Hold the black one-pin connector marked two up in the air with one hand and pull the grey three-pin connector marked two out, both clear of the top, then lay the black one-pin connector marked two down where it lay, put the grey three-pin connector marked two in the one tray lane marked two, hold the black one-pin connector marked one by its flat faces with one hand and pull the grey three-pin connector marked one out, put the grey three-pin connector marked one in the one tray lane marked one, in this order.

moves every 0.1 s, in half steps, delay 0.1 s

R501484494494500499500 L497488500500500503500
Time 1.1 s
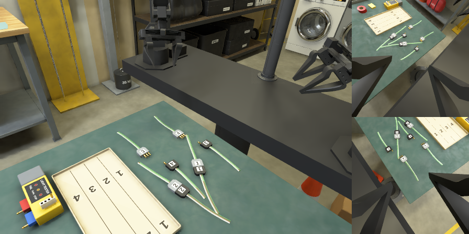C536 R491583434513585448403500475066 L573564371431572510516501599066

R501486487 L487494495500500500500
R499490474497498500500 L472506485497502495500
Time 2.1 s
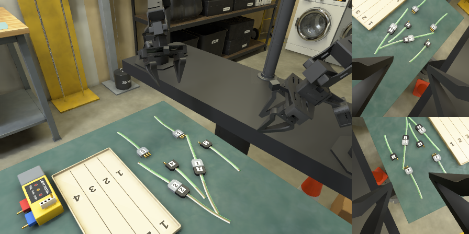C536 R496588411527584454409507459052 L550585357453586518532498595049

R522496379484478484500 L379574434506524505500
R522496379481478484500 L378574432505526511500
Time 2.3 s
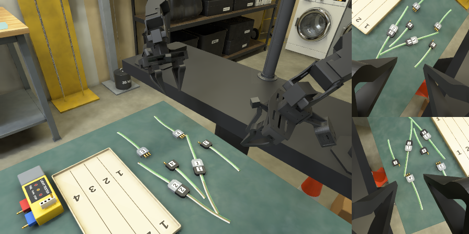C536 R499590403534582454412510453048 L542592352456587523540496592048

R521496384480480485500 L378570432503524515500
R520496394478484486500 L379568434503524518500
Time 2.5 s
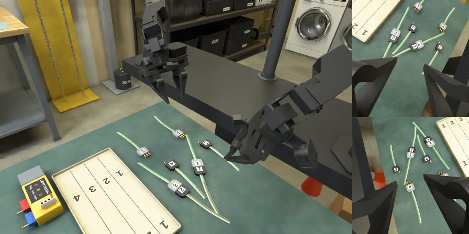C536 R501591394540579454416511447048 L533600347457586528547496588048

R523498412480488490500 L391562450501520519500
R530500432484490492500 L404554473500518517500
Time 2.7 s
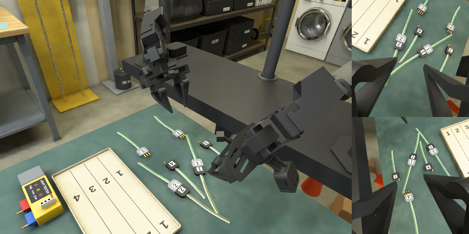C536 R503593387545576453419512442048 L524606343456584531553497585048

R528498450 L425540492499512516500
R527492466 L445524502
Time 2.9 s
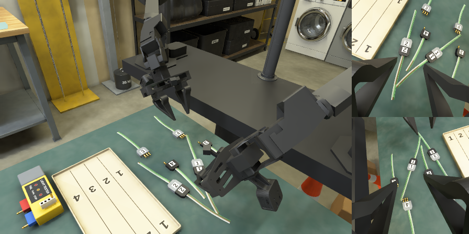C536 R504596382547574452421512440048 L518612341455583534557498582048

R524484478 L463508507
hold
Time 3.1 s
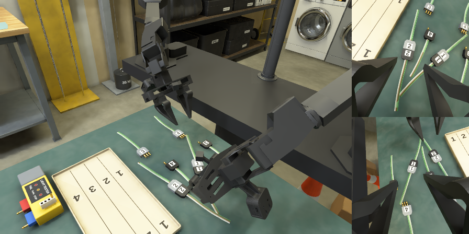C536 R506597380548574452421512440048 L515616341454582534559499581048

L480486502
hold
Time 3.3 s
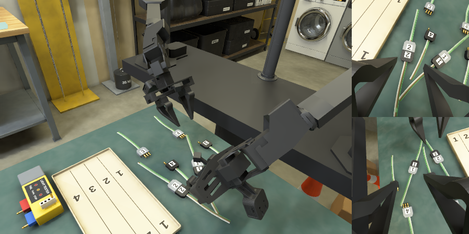C536 R507598380548574453422512439048 L514617341454582535559499581048

hold
hold
L481490504
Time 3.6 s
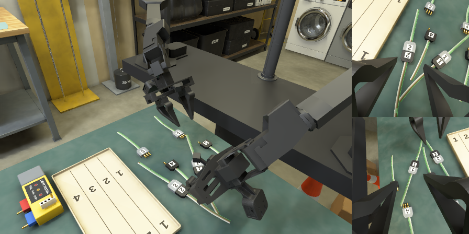C536 R507598380548574453422512439048 L514617341454582535559499581048

L473504507
L464520511
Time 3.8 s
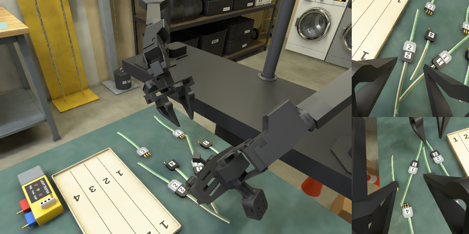C536 R507598380548574453422512439048 L514617341454582535559499581048

L456530514
L456530517497502507500
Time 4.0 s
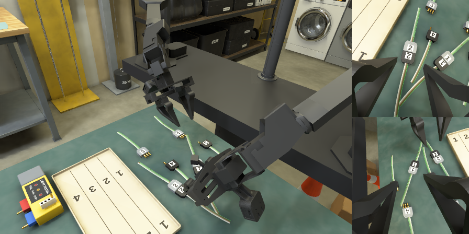C536 R507598380548574453422512439048 L513620342454582534559499581048

L460526516
L466514514
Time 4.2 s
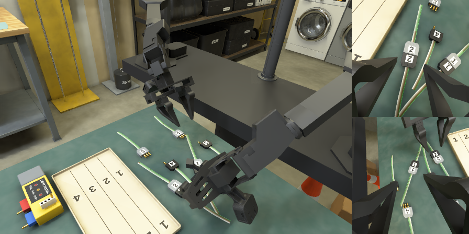C536 R507598380548574453422512439048 L510624343454582535559499581048

L471504511497500507500
hold
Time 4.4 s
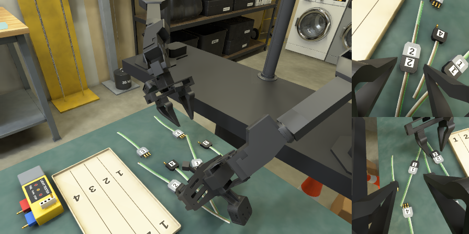C536 R507598380548574453422512439048 L509628344454582535559499581048

L480486502497500507460
L482484503497500507460
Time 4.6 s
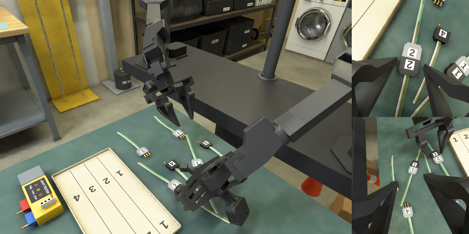C536 R507598380548574453422512439048 L508629345453582534559500581048

L482484503497500507463
L484484502
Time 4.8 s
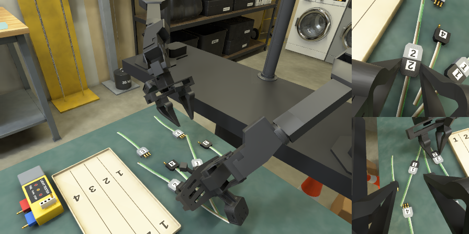C536 R507598380548574453422512439048 L508629345453582534559500581031

hold
hold
hold
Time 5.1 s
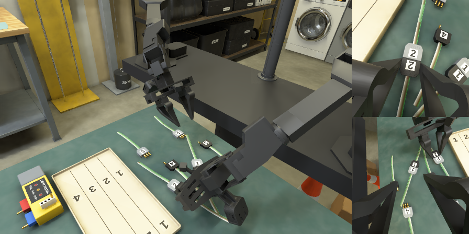C536 R507598380548574453422512439048 L507629345453581534558500581031

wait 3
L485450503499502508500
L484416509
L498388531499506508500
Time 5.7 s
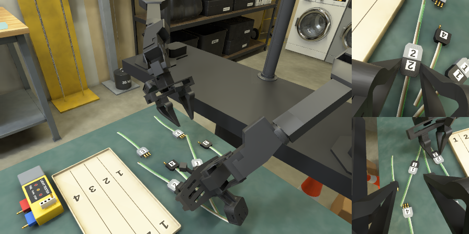C536 R507598380548574452422512439048 L508629345453582534559500581031

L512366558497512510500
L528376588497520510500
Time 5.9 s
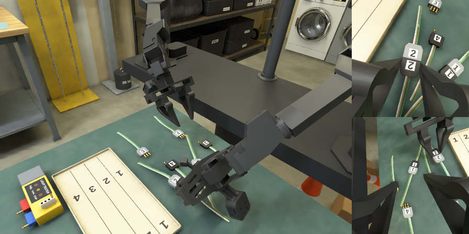C536 R507598380548574452422512439048 L508623346453581534559500581031

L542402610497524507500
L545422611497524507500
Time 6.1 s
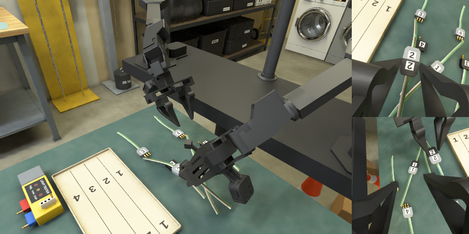C536 R507598380548574452422512439048 L511615353455581537563501577032

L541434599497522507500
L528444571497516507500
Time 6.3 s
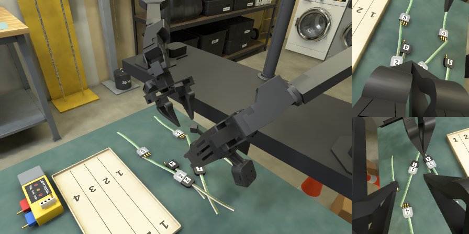C536 R507598380548574452422512439048 L514612362457581539568501573000

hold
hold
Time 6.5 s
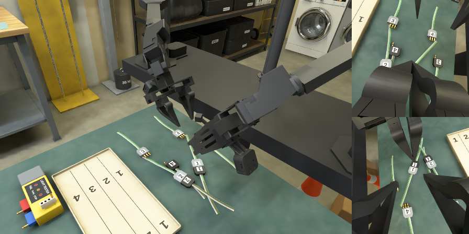C536 R507598380548574452422512439048 L517609368459581541571501570000

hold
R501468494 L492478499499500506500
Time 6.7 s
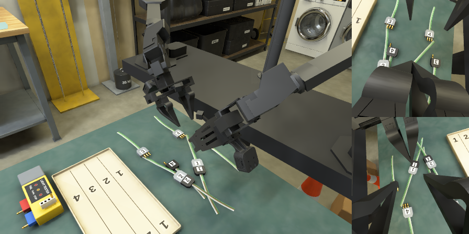C536 R507598380548573452422512439048 L518609368459582541572501569000

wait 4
L490480497501498504540
L489490481502494503540
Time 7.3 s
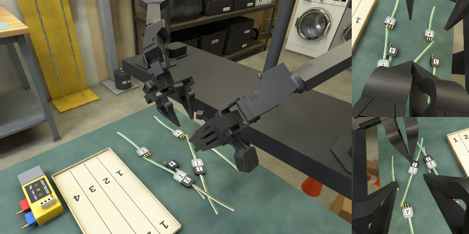C536 R507598380548573452422512439048 L518609368459582541572501569000

L488502459506488498533
L484516426511480495500
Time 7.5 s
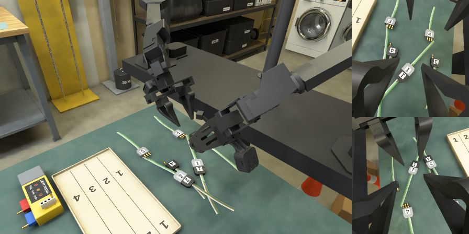C536 R507598380548573452422512439048 L518610368459582541572501570045

L481522398514474492500
L481520391514472492500
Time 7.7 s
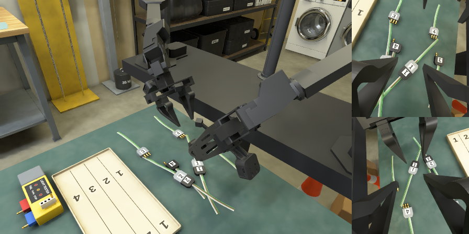C536 R507598380548573452422512439048 L517613363460582542568496573045

L482516400514476495500
L484508426510482497500
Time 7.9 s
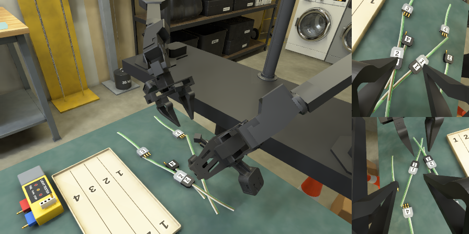C536 R507598380548573452422512439048 L517616354460581542562491578045

L484500450507488500500
L486490470
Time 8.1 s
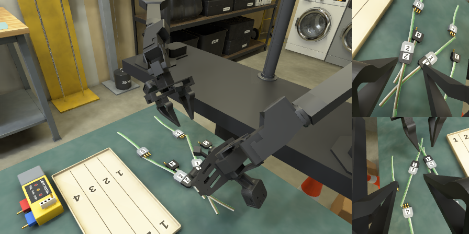C536 R507598380548573452422512439048 L517618348459581542558487580045

L486484483
hold
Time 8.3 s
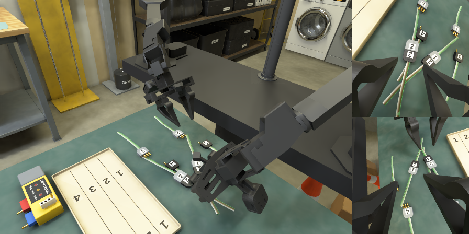C536 R507598380548573452422512439048 L516619347459581543557486581045

L487482492
hold
hold
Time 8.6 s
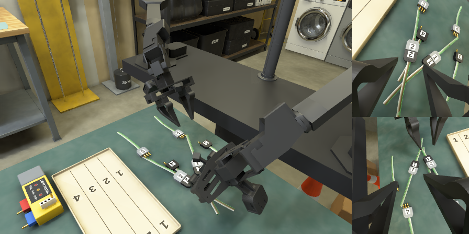C536 R507598380548573452422512439048 L516619347460581543557486581045

L479496508499500506500
L468510520
L460524531497502507500
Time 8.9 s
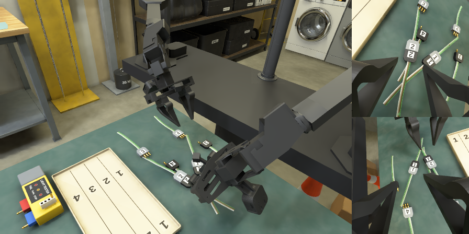C536 R507598380548573452422512439048 L516619347460581543557486581045

L458528537
L462522532
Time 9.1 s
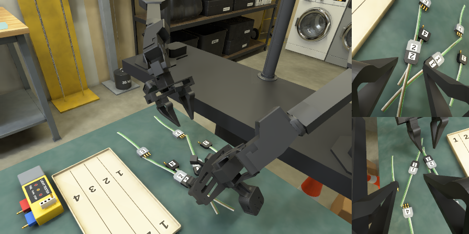C536 R507598380548573452422512439048 L515622348459581543557486581045

L467514523
hold
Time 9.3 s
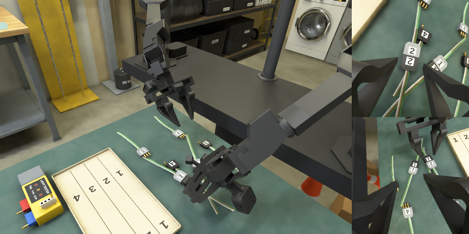C536 R507598380548573452422512439048 L512626351460581543558486580045

L479490505500500507460
L482486503500500507460
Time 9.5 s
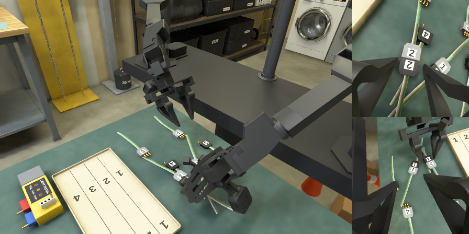C536 R507598380548573452422512439048 L511628353460581543558486581045

L484486502499500506466
hold
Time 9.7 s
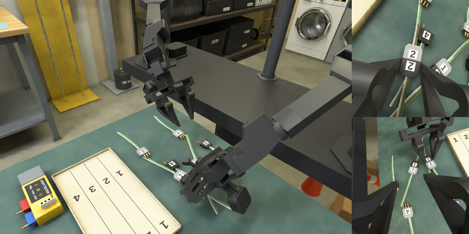C536 R507598380548573452422512439048 L511628353459581543558486581032

hold
hold
L482456503499500508500
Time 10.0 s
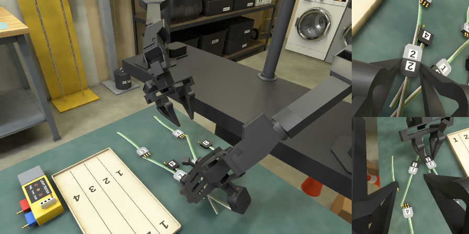C536 R507598380548573452422512439048 L511628353459581543558486581031

L482428506498502511500
L491400521497506512500
L499378540492512513500
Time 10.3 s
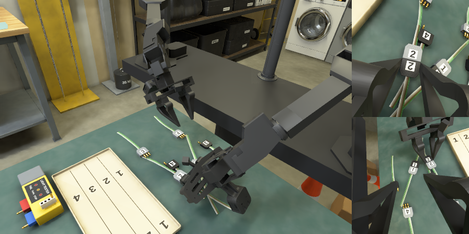C536 R507598380548573452422512439048 L511628353459581543557486581031

L511380563489520515500
L524396581486526515500
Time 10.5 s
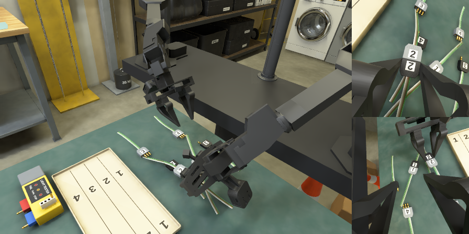C536 R507598380548573452422512439048 L511621354458580543559488580031

L526414582486526518500
L524428571486524518500
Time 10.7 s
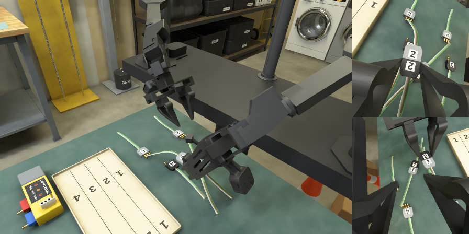C536 R507598380548573452422512439048 L513615360459581543564491576031

L517442552489518515500
L510450532492512513500
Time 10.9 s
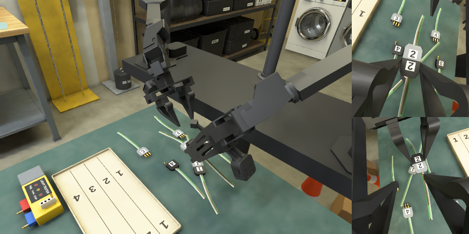C536 R507598380548573452422512439048 L515611366460581543569496572031

L504458517
hold
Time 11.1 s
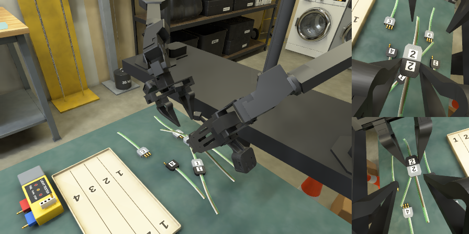C536 R507598380548573452422512439048 L517609369461581543572499569031

hold
hold
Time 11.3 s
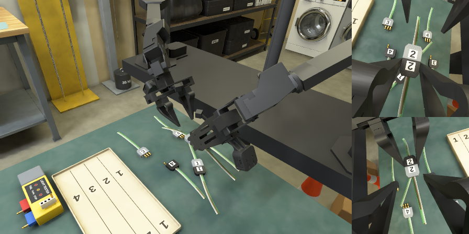C536 R507598380548573452422512439048 L517609370461581543573499569031

R503482483492500499500
R505498472489500498500
R510514463
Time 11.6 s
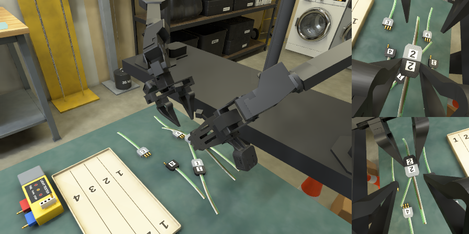C536 R507598380548573452422512439048 L517609370461581543573499569031

R515520460
R518512463 L493468505
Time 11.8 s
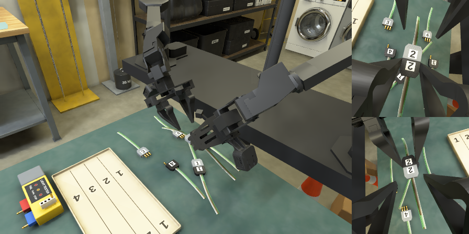C536 R507601378549573452422512439048 L517609370461581543573499569031

R521502468493500497500
hold
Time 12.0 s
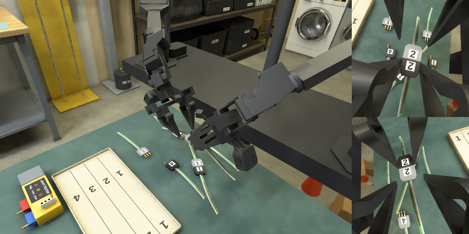C536 R507605376548573451421512439048 L517609370461581543573499569031

R514478482493500497460
R510472486493500497460
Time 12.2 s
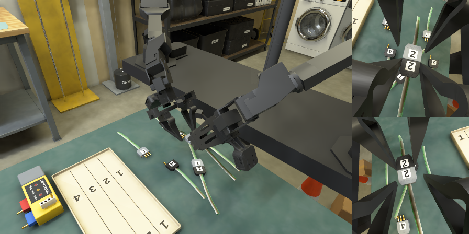C536 R508607374549573451422512439048 L517609370461581543573499569031

R508470487492500499460
R503470488493502500490
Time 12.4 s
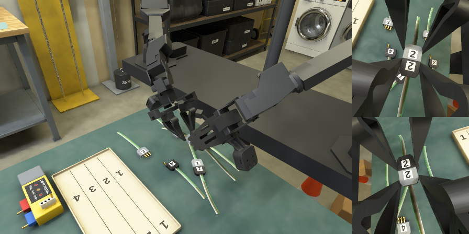C536 R509607374549572452422512439031 L517609369460581542573500569031

R503470488493502500490
R503470488493502500490
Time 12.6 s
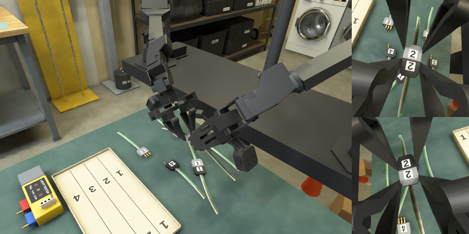C536 R509607374549572452422512439031 L517609369460582542573500569031

hold
hold
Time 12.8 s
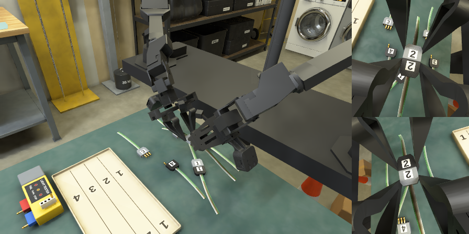C536 R509607374549573452421512439031 L518609369460582542573500569031

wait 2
R476478490496504501500 L497476485499498506500
R449486494498506501500 L499484464498494504500
R428492495500510503500 L503494446497492502500
R409498496502512503500 L508502428494490499500
R393502498503514505500 L511508416493488497500
R377504497505516507500 L514512402493486497500
R368508498 L517514392492484496500
R358508498505518507500 L518514384
